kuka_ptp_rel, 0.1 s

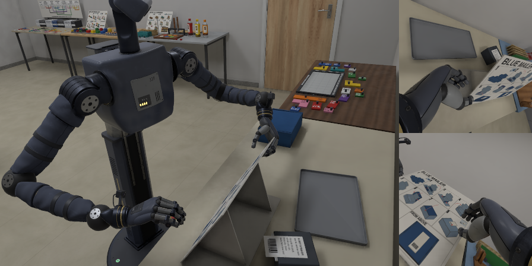R joints -17 48 -8 113 -20 20 62, 473 -214 909, 64 53 -56, 43 36 83, 25, tips 15 27 124, 21 67 126, 4 67 125, -12 67 121, -28 70 110. L joints -8 49 4 115 80 -62 60, 446 245 910, -5 -90 -44, -85 -20 49, 31, tips 15 -24 125, 21 -69 125, 4 -69 125, -12 -70 122, -27 -72 109. Torso joints 699. Base. Camera 990 -619 1543, -62 62 -48, 73 68 -6

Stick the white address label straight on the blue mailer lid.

R: PTP_REL {A1 0.06, A2 0.00, A3 -0.08, A4 0.03, A5 -0.03, A6 -0.08, A7 0.00}
R: GRIP(25.2)
L: PTP_REL {A1 1.49, A2 -1.49, A3 -2.53, A4 -0.21, A5 -2.40, A6 0.60, A7 1.41}
L: GRIP(30.4)
